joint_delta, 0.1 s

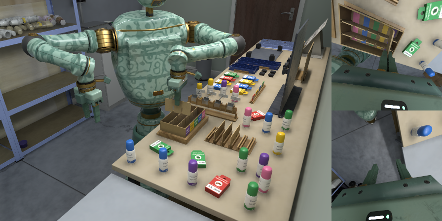R joints 122 72 -119 114 -115 99 -111, 410 -369 186, 0 1 -100, 86 52 0, 51. L joints 96 15 -92 106 122 -105 -11, 393 5 169, 0 -2 -100, 71 -71 1, 2. Torso joints 353. Base. Camera 1355 -420 697, -82 31 -48, 37 93 -2

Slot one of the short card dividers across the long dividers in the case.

L471498501501468499446498 B500500500
